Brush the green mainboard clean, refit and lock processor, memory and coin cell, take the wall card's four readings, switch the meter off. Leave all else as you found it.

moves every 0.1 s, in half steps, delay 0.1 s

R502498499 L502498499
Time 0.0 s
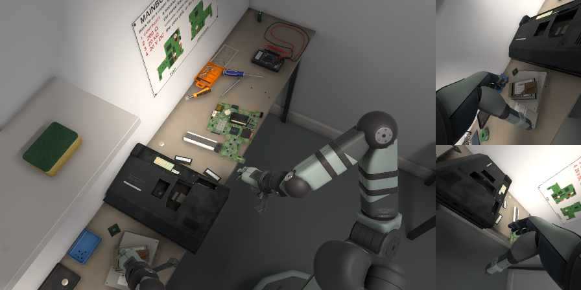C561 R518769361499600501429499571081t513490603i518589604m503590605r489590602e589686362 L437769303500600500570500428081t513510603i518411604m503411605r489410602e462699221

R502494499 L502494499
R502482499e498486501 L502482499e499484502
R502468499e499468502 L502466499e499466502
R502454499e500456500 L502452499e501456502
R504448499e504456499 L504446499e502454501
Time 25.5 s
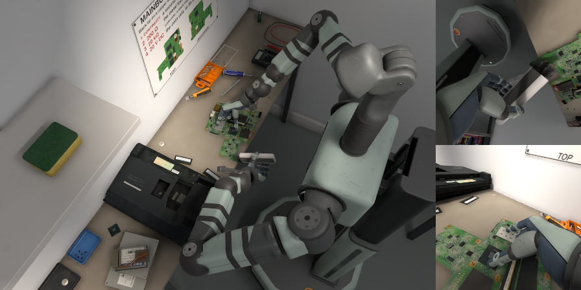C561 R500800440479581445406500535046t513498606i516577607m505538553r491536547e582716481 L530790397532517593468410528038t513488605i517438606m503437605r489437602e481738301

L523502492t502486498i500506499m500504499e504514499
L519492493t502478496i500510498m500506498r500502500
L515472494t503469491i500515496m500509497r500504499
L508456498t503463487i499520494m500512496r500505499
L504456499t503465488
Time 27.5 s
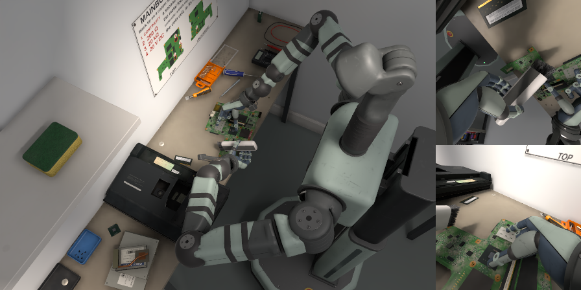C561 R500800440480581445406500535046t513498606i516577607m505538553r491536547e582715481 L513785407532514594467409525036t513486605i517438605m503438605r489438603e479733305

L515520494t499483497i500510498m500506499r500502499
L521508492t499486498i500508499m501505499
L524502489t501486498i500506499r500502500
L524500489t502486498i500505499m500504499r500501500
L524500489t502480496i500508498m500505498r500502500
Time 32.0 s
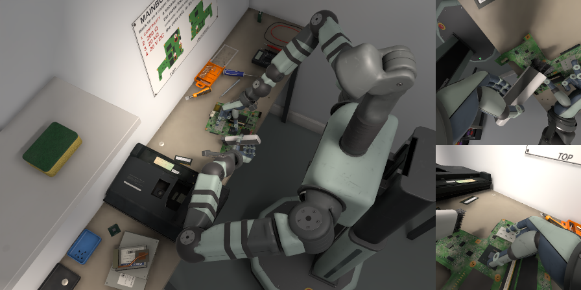C561 R500800440480581445406500535046t513498606i516577607m505538553r491536547e582716481 L516782413529509595464409520036t514486605i516438605m503438605r489438602e479735309

Lt500471491i501517495m501510497r501503500
L502500499t499477494i501514497m501508498r501502500
L500512500t497484497i500509498m500505499
L500530500t497488498i500507499m500504499r500502500
L503538497t498490498i499506499r500501500
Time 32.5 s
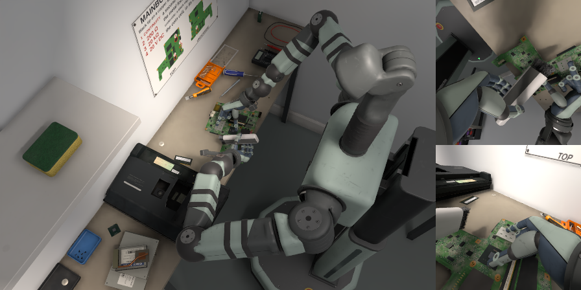C561 R500800440480581445406500535046t513498606i516577607m505538553r491536547e582716481 L515783413529509595464409520037t514487605i518438605m504438605r490438603e479735309

L507532496t499489498e508524500
L513518494t500482497i500508499m500505499r500503499e506518500
L516506491t501472493i500514497m500508498r500504499e503510497
L520500490t504459486i500521494m500512496r500506499
L520500490t505458484i499522493m500513496
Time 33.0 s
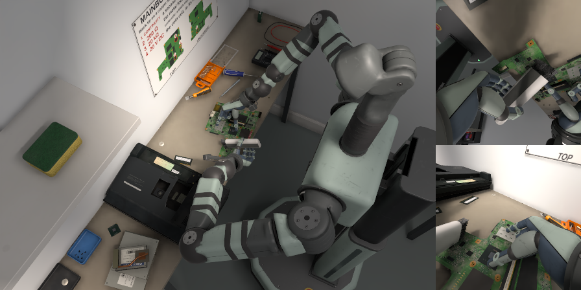C561 R500800440480581445406500535046t513498606i516577607m505538553r491536547e582716481 L518790412529509595464409520037t511488604i518438605m503438605r490437603e480740309

L522500490t505460486i499521494
L522500490t504465489i499518495m501511497
L523500492t504471492i500515496m501509497r500505499
L523500492t504478495i500510498m500507498r500504499
L523500492t504483497i500507498m500505498r500503499
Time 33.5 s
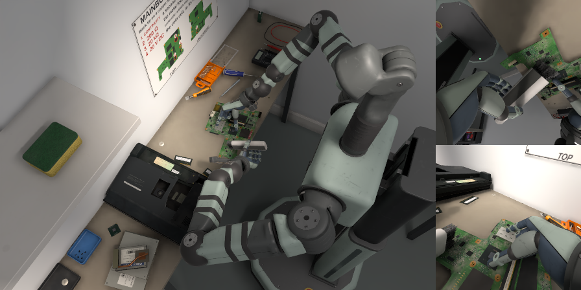C561 R500800440480581445406500535046t513498606i516577607m505538553r491536547e582716481 L523790410529509595464409519036t510487605i518439605m504438605r489437603e481741308

L520502490t504486498i499505499m500504499r500502499
L520502490t502489499i499504499m500503499
L520500490t502486498i500505499m500504499r500501500
L519490493t503478496i500509498m500506499r500502500
L515470494t505467491i500515496m500509497r500503500
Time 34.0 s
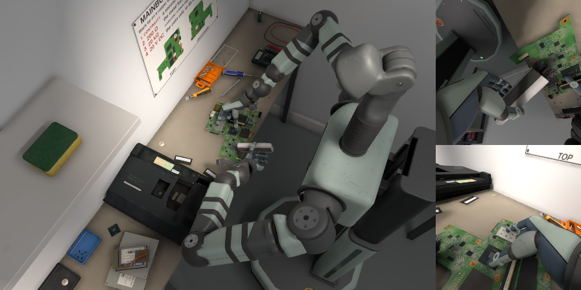C561 R500800440480581445406500535046t513498606i516577607m505538553r491536547e582716481 L529790408529509595464409519038t512489605i517438605m504438605r489437602e481742307

L508456498t505459484i499522493m500513496r501505499
L502456499t503460485r501506499e494480502
L486466508t502463487i500522494e494484502
L459484523502500499500t500466489i500520495m501511497r500504499
L437500535502498499500t499472492i500517496m501509497r500503499
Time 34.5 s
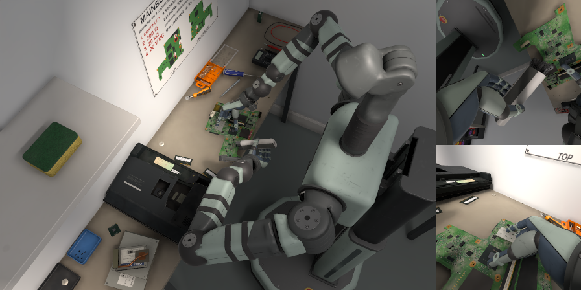C561 R500800440479581445406500535046t513498606i516577607m505538553r491536547e582716481 L530781408529509595464409520036t515486605i517438605m503438605r490439602e480738307

L430510539503498497500t498479495i500512497m501507498r500502500
L446524531t497484497i500510498m500505499r500501500
L475538513t497488498i500508499m500504499
L498540501t497490498i500506499r500501500
L509532495t498487498
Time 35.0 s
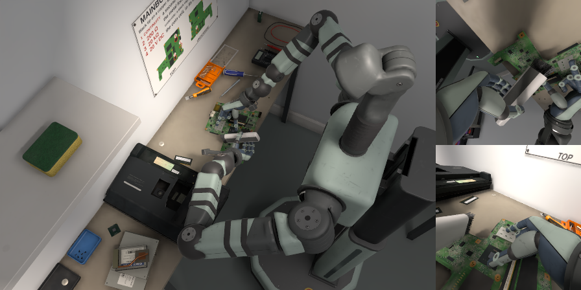C561 R500800440480581445406500535046t513498606i516577607m505538553r491536547e582716481 L516785416528507596462409518037t513487605i517438605m503438605r489438602e480738311

L513518494t500480496i500510498m500506498r500502500
L517506493t502470492i500515496m500509497r500504499
L520500490t505460486i499521494m501512496r501506498
L522500490i499520494
L522500490500500500500t505461487
